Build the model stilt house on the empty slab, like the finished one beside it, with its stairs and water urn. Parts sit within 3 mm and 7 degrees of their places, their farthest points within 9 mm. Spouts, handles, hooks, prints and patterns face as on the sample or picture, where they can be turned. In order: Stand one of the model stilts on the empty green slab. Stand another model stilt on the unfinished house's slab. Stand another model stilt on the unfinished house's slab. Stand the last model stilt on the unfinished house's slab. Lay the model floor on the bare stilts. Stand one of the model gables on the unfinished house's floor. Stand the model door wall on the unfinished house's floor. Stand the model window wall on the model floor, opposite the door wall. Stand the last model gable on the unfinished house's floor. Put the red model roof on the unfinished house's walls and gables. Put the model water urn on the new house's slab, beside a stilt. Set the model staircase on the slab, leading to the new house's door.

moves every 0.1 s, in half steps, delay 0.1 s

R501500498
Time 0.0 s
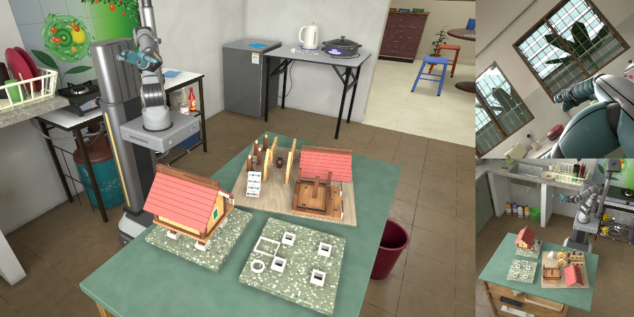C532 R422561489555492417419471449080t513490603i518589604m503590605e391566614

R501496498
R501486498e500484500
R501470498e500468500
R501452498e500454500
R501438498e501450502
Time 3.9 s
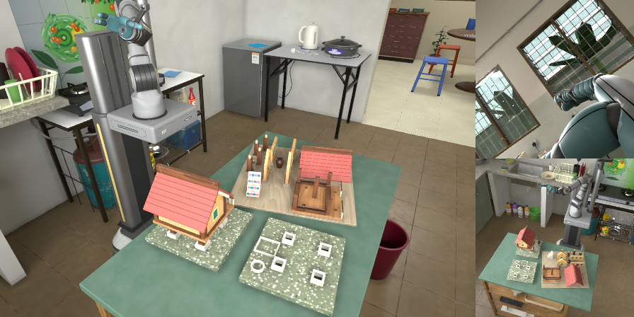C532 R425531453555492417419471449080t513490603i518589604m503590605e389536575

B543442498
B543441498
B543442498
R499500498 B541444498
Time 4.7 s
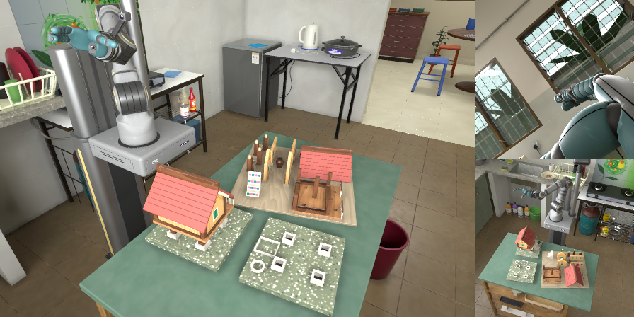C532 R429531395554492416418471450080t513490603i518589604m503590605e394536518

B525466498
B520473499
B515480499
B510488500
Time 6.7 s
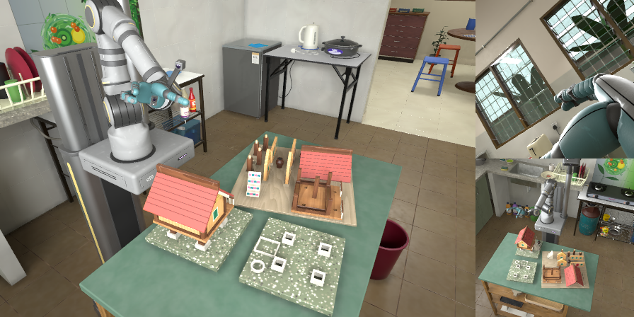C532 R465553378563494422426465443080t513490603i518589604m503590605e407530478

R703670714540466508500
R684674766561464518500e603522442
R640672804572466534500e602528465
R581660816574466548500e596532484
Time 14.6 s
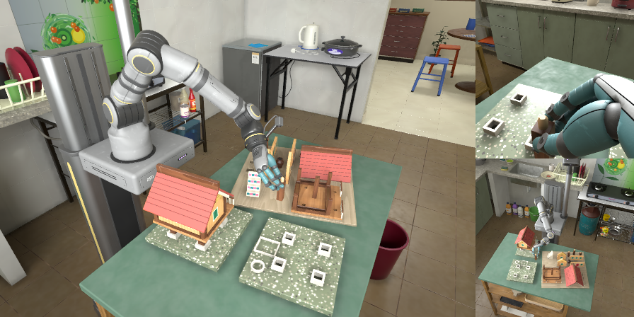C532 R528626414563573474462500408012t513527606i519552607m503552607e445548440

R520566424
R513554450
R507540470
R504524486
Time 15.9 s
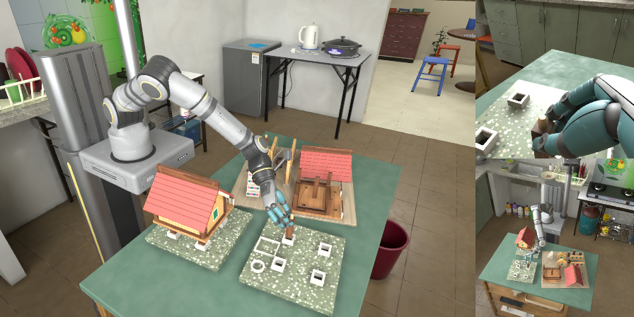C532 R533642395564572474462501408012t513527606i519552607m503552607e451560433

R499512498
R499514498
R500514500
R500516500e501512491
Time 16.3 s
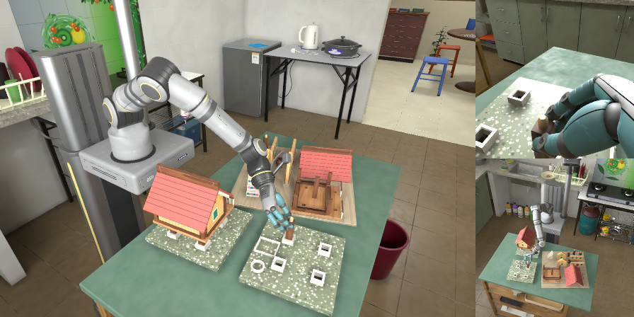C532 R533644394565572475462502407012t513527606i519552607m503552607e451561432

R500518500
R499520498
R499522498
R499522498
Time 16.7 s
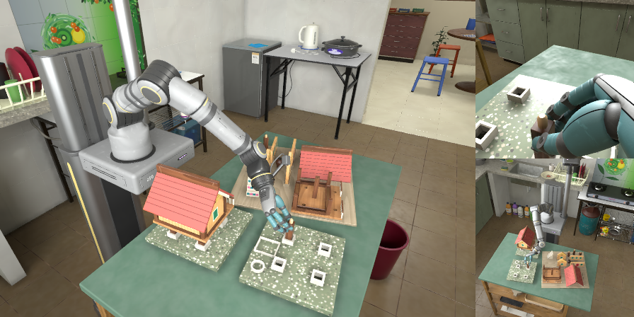C532 R533646394565571475462502407012t514527606i519552607m504552607e452562431

R500520500
hold
hold
hold
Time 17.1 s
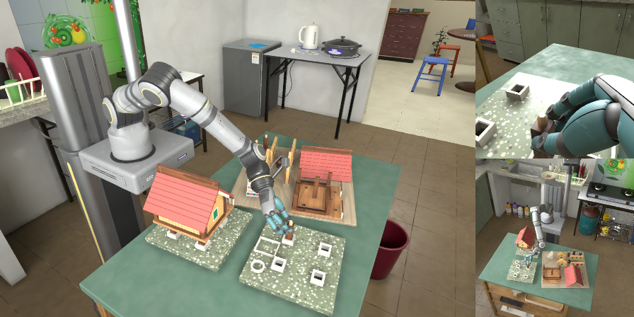C532 R533647394566571475462502407012t514527606i519552607m504552607e452564431

R501506497t497504498i499493498m500494497
R501504497t499501499i500498499m500498499
Rt500500499i500501500m500501500
R502502499t500501500i500503500m500502500
Rt500500501i500503500m500503500
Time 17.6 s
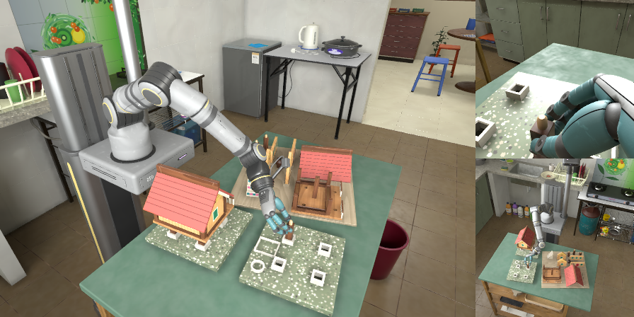C532 R533648394565571475462502407014t514524606i519552607m504551606e452563431

R500498500t500499500i500503500m500503500
Rt500495499i500505500m500505500
R497494499t499492498i499507499m500509499
R490484501t499489498i499510498m500513499
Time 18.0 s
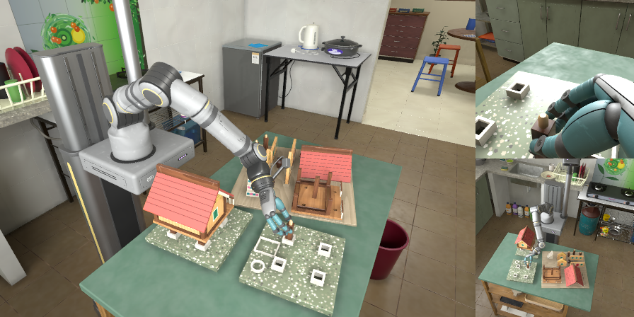C532 R533648394565572475462502407018t514524606i519555607m504555606e452564431

R479470507t499489499i499511499m500512499
R468458512i500508500m500506500
R462452520t500496500i500504500
R458458545t500499500
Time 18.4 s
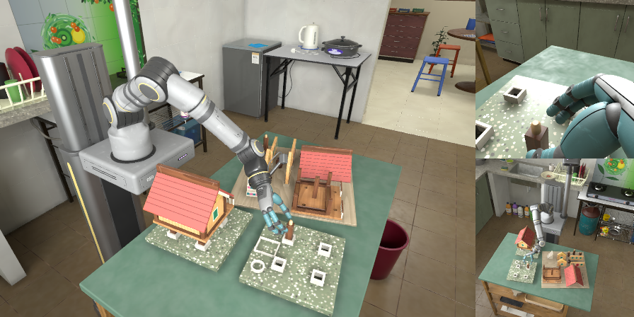C532 R530644395565572475462502407043t513512604i518567606m504568605e450559432

R454468574500498500500
R449476603500496500500
R448480620500494500500
R449482630498492501500
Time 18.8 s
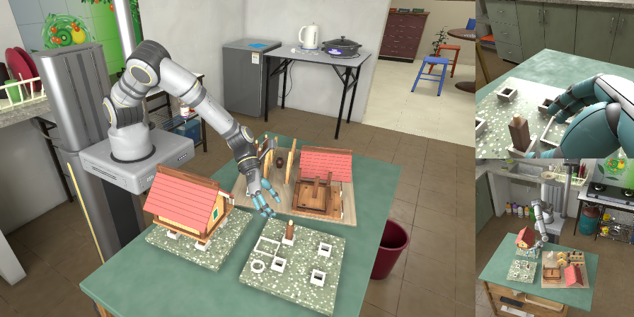C532 R523638406566571476463502407045t513511604i518568605m504568605e445551436

R451486634498492501500e491468543
R456490638498490501500
R461492639500490500500
R470496642500490500500
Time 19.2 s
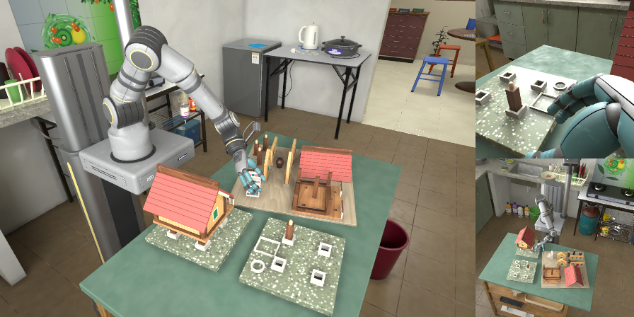C532 R515635428567571478468501405045t513511604i518568605m504568605e443545444

R475498643500490500500
R481502643500490500500
R485506643500488500500
R492510643500488500500e558534542
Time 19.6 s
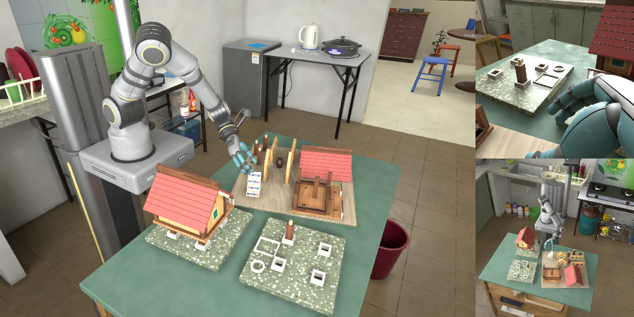C532 R510635452568571482473501404045t513511604i518568605m504568605e447544451

R498512644498490501500
R503514640498490501500
R507516634
R509516619500494500500
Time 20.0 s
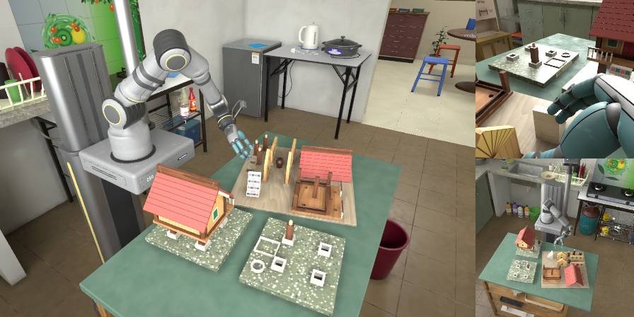C532 R510637476569571485479500402045t513511604i518568605m504568605e457550459

R509516600
R508514571
R506512546
R504506524
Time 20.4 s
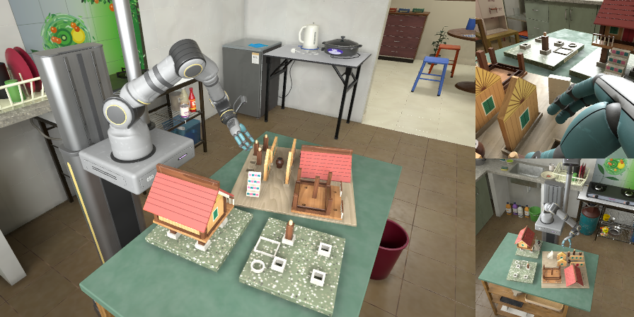C532 R511639494569571486481500402045t513511604i518568605m504568605e464558470

hold
R501500502
hold
hold
R511516496t500505500i500495500m500495500
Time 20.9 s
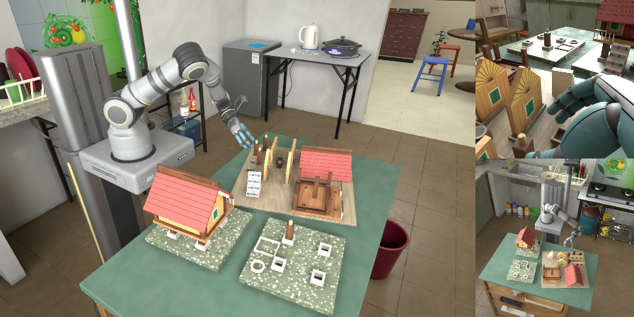C532 R512640498569571487482500402045t513511604i518568605m504568605e465559472

R523532495
R533546491t500505500i500495500m500495500
R533546491502500499500t500504500i500495500m500495500
R527540493t500504500i500495500
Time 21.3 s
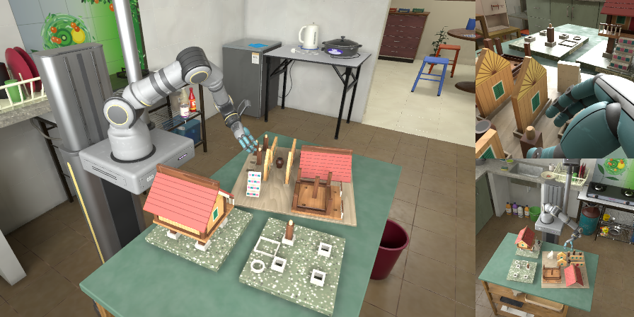C532 R515646497569571487481500402035t513515604i518563605m504563605e467563473

R521528493t500502500i500498500m500499500
R511516496t501511498i500493499m500496499
R505506496t500501500i500499500m500499500
Rt500508498i500494499m500496499
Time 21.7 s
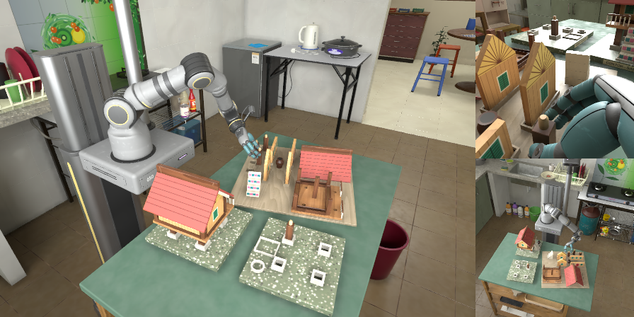C532 R519650496570571487481500402024t513522604i518557605m504559605e469567474

Rt499497500i500502500m500501500
hold
Rt500496501
Rt501510501i500493500m500492501
Rt501510501i500493501m500492501
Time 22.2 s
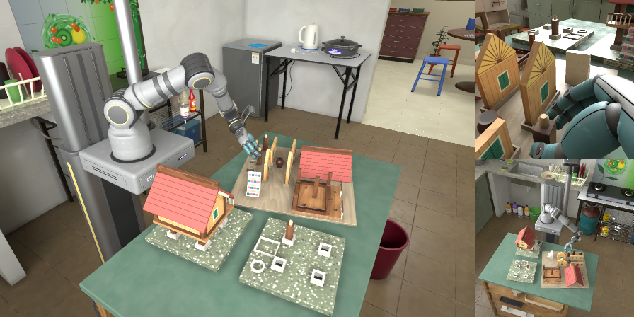C532 R519651496570571487481500402025t513520604i518558605m504559605e469567474

Rt501510500i500493500m500492500
Rt500508500i500493500m500494499
Rt501512498m500491498
Rt501518495i500493499m500490497
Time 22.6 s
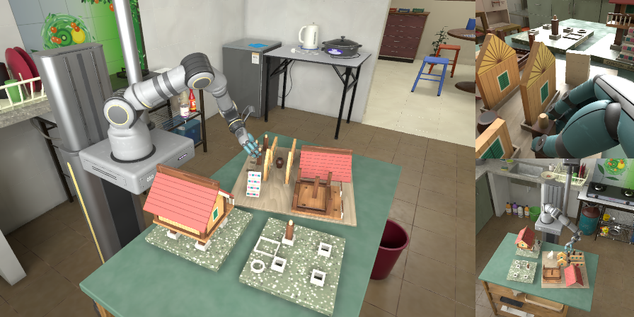C532 R519650496570571487481500402013t513526606i518552606m503552606e469567474

Rt500520494i500491498
Rt499520494
Ri499490498
hold
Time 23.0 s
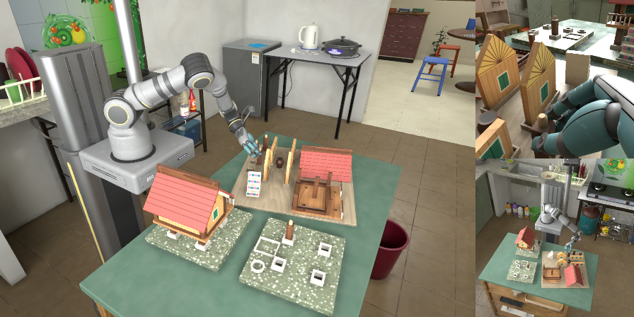C532 R519650496570571487481500402012t513527606i519552607m503551607e469567474

hold
hold
R501486496e499496490
R499468490
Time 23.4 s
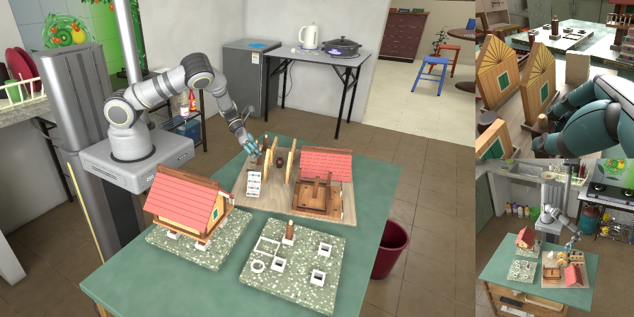C532 R519650496570571487481500402012t513527606i518552607m503552607e469567474

R494452468
R487444441
R483440413500502500500
R480436393500504500500
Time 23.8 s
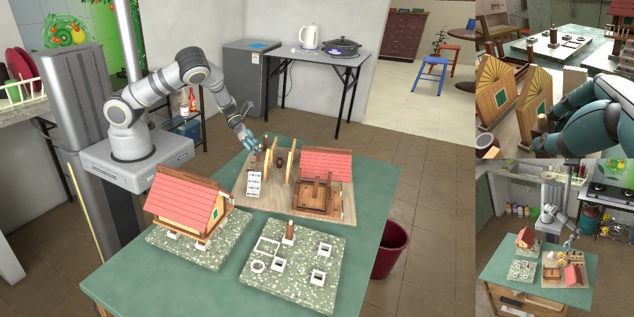C532 R518643491570571487482501402012t513527606i518552607m503552607e467562469

R479436383498506501500
R481440376498508501500
R484448373500508500500
R485454368500508500500e416444456
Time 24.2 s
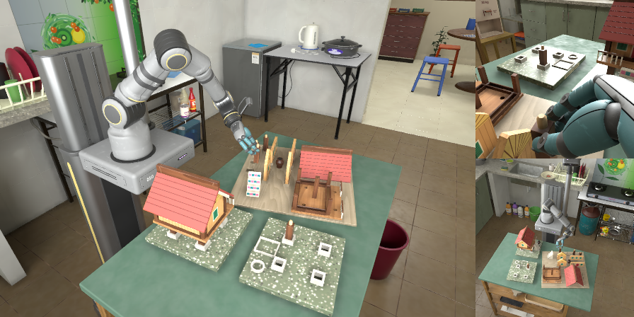C532 R515634474569571486479500402012t513527606i518552607m503552607e456549459

R489464367500508500500
R490472365498510501500
R496482365500510500500
R500490361500510500500
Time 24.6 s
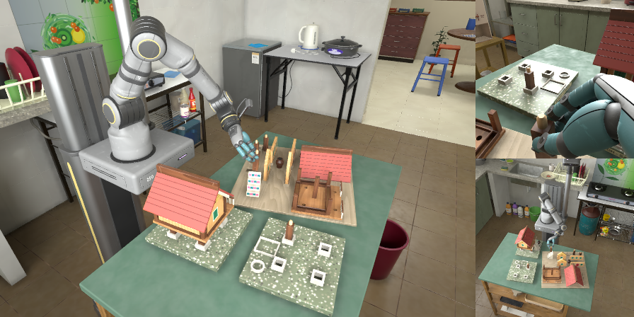C532 R513627450568571482474500403012t513527606i518552607m503552607e442541452

R504500362500510500500
R506506362500510500500
R510512362500508500500
R513516364500508500500
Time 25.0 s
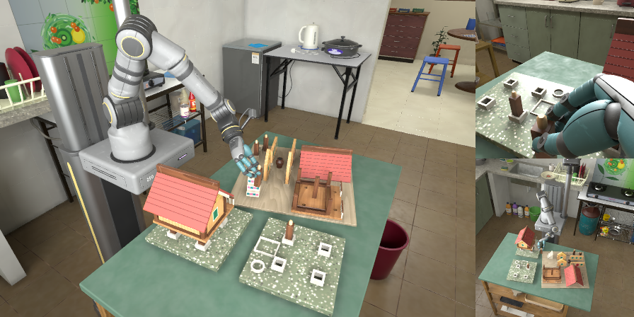C532 R514627427567571478469501405012t513527606i518552607m503552607e437539448

R515522365500508500500e505532444
R520526367500508500500
R523530369500508500500
R527534369500508500500
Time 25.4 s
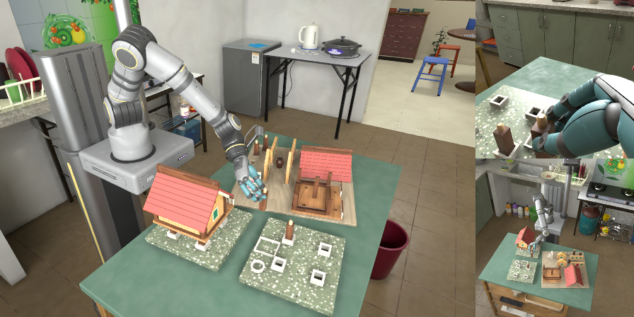C532 R516631404566571476464501407012t513527606i518552607m503552607e437543440

R528536373
R529538381499504498500
R528534398
R524532417499502498500
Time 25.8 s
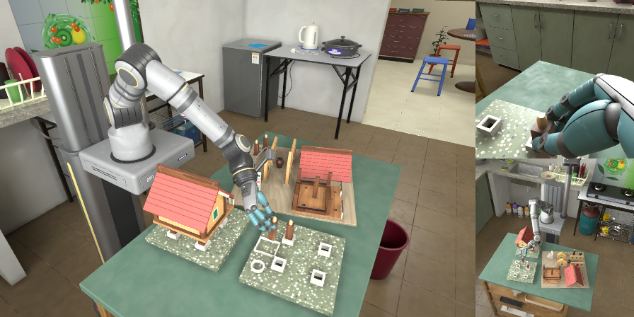C532 R521637383565571473461501408012t513527606i518552607m503552607e440552431

R518526444
R512524467
R506516486
hold
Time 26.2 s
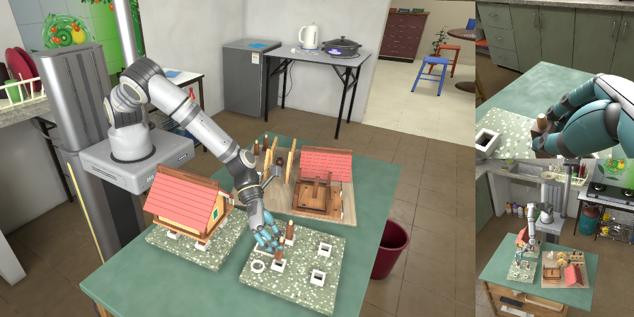C532 R524641374565571473461501408012t513527606i518552607m503552607e443559426

hold
hold
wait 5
R497500499495500497500
R497504499491500492500
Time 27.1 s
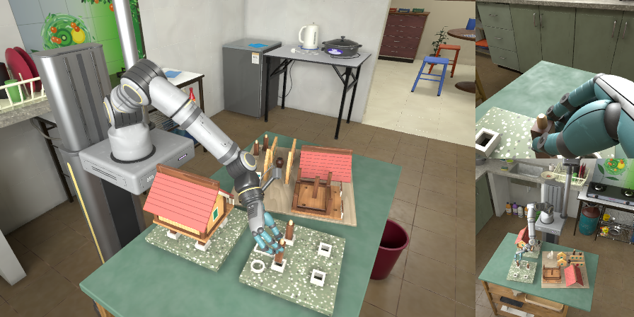C532 R524642374565571473461501408012t513527606i518552607m503552607e444560426

R497508499
R499510498
R499510498
R498512501
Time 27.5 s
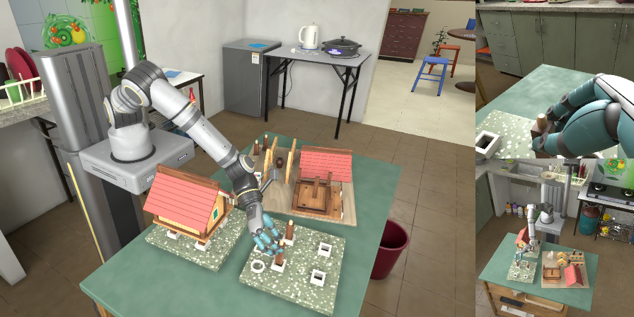C532 R524643373568567470461499408012t513527606i518552607m503552607e444561425

R498514501
R500516500
R500518500
R500520500
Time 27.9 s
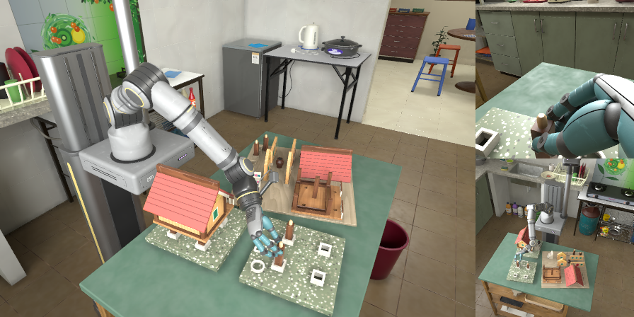C532 R524645373568567470461498408012t513527606i518552607m503552607e445562425

R500522500
R500524500
hold
R502516499
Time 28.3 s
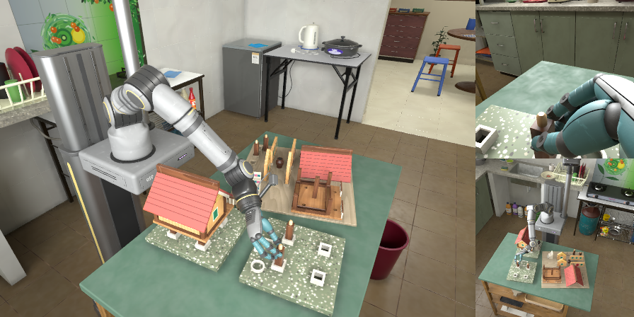C532 R524647373568567470461498408012t514527606i519552608m503551607e446564424

hold
hold
R502506499t497504498i499492498m500493497
R502504499t499501499i500497499m500498499
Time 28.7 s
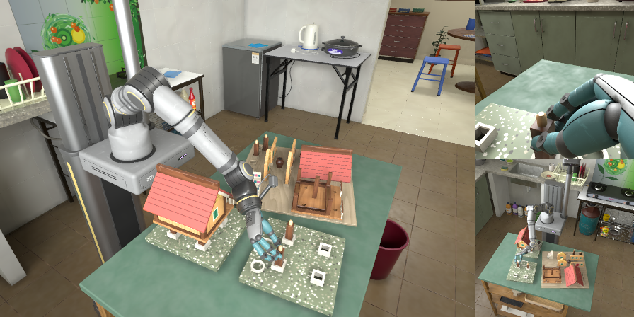C532 R524648373568567470461498408012t514527606i519552608m503551607e446565424

R502502499t501500500i500501500m500501500
Rt500501500i500503500m500502500
R501500502500498500500t499500500i500503500m500503500
Rt500499500i500503500m500503500
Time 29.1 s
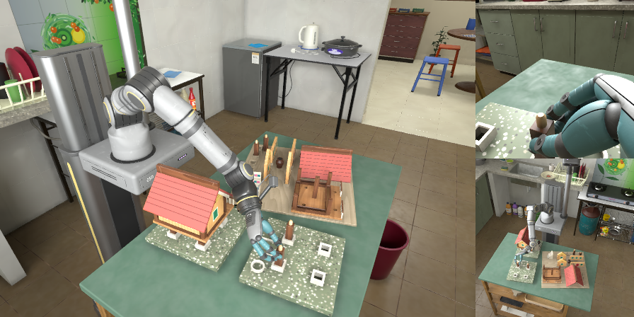C532 R524648373568567470461498408015t515524606i519552607m503552607e446564424

R500498500t500495499i500505499m500506500
R498494501t499493498i499507498m500509499
R490484503t499490498i499510498m500512499e487488498
R481470506t499489499i499511499m501512499
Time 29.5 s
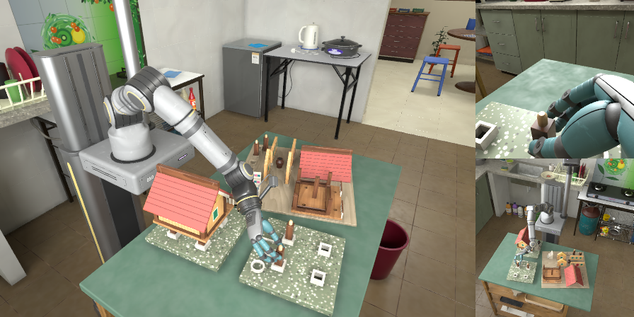C532 R524648373568567470461498408021t514522606i518556607m503557607e446564424

R472458511i500508500m501507500
R467450515i500504500m500502500
R473440528i500501500
R482434543
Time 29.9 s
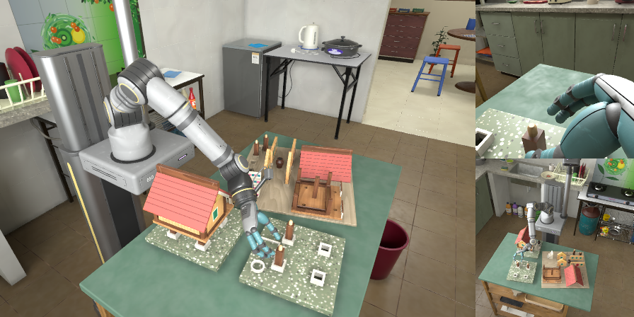C532 R521643375568567470461498408044t513512605i518568605m504569606e442559425

R490436575501498502500
R493446603501496502500
R493460622
R492474633503496501500
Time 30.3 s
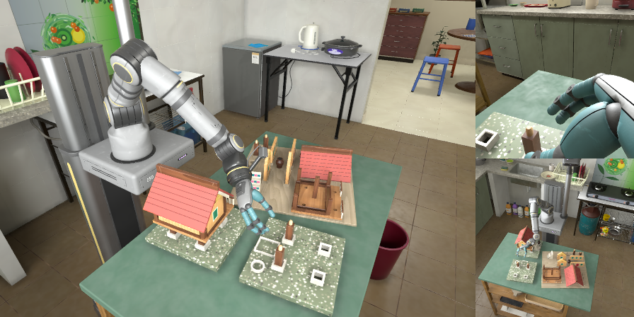C532 R518632386568567471462498407045t513510605i518568605m503568606e438549433

R491482635503496501500
R492488637e503476541
R492492637500496500500
R492496637500496500500
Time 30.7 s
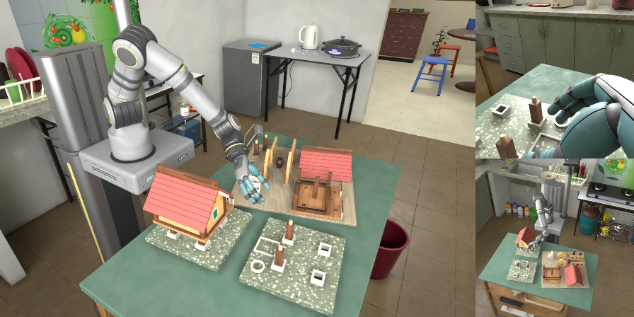C532 R516628405568568473464499407045t513510605i518568605m503568606e437542441

R492498637
R492500637501496502500
R491504635
R491506635501496502500
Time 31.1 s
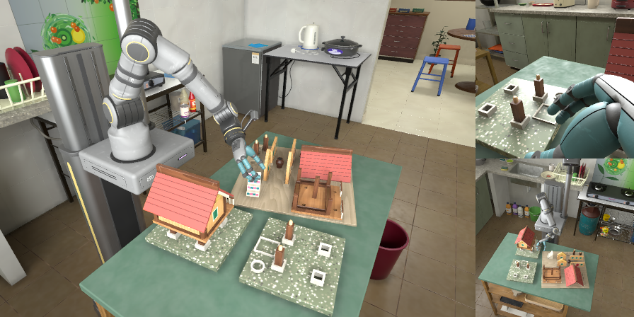C532 R515627428569568474466499406045t513510605i518568605m503568606e440541447

R491506635501496502500e545520528
R491508635501496502500
R491510635503496501500
R491514635503496501500
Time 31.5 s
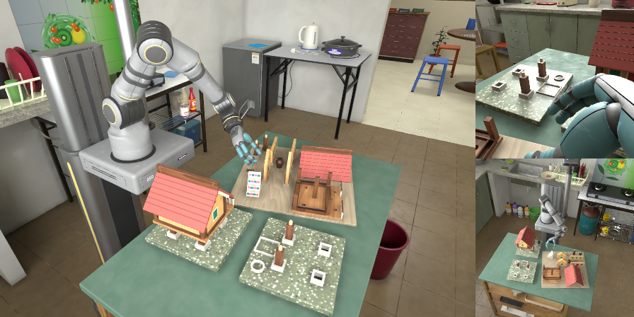C532 R513628454569568476468498405045t513510605i518568605m503568606e447544453

R491516635502496499500
R491520635500496500500
R490522633500494500500
R490526633
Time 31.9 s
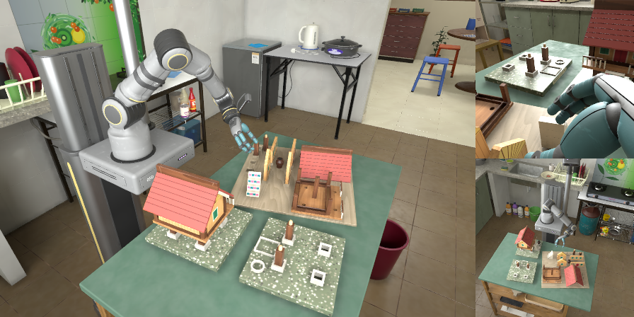C532 R512631477569569478470499405045t513510605i518568605m503568606e457550461

R490528627503496501500
R491532621
R492530606e518544582
R493526588500498500500
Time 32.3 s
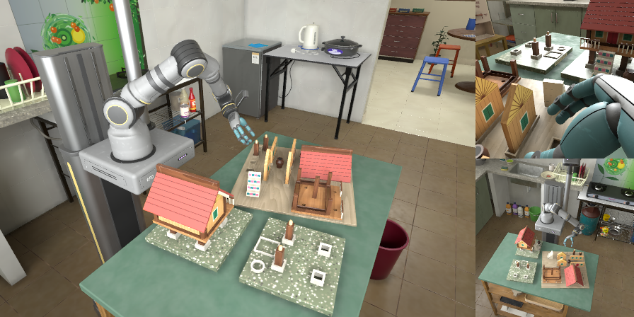C532 R511635499569569479472499404045t513510605i518568605m503568606e465559475

R495520563
R496516541500498500500
R499512521
hold
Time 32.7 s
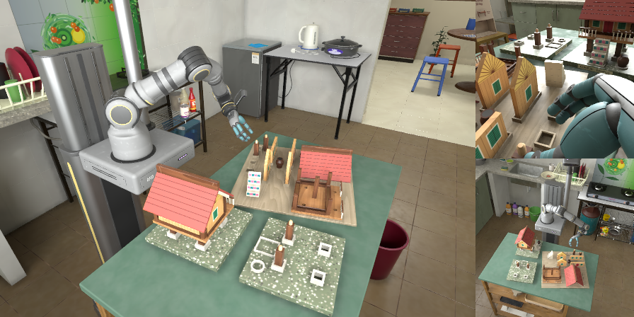C532 R510640512569569480473499404045t513510605i518568605m503568606e466565485

hold
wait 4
R501498496
hold
hold
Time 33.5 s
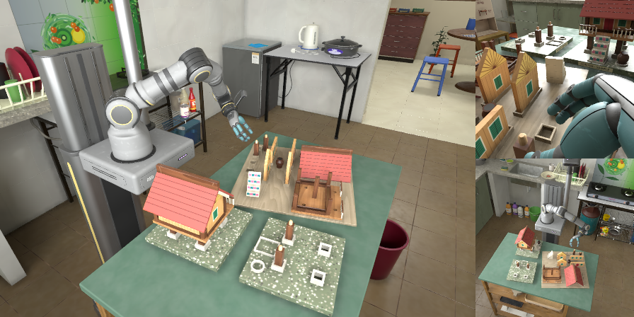C532 R510640513569569480473499404045t513510605i518568605m503568606e466566486

hold
R509516495502500499500t500503500i500497500m500497500
R521532493t500505500i500495500m500494500
R530546490i500495500
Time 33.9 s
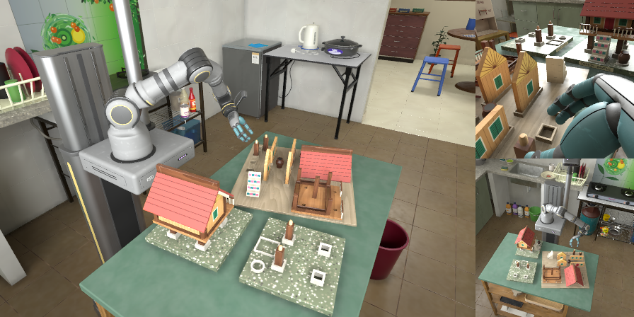C532 R510642513569569480473500404042t513511605i518567605m503567606e466566486

R532546490t500505500i500495500m500494500
R526538490t499504500i500495500
R518528492t499504500
R511516494t500506499i500495499m500497499
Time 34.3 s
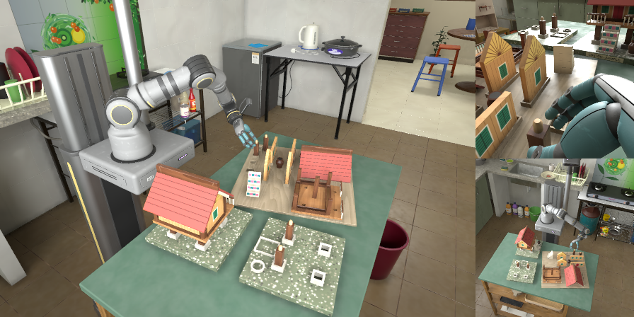C532 R515649512569569480473500404031t513517605i518561605m503560606e468571487

Rt500502500i500499500m500499500
hold
Rm500501500
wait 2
Rt501512500i501493500m500492500
hold
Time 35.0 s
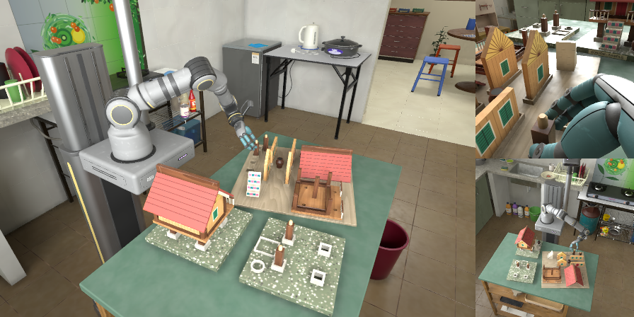C532 R516651511570569481473500404027t513519605i518559605m503559605e469573487

Rt501511500i500493500m500491500
Rt501507500i499493500m500494500
Rt500511498m501491499
Rt500516495i499493499m501489497
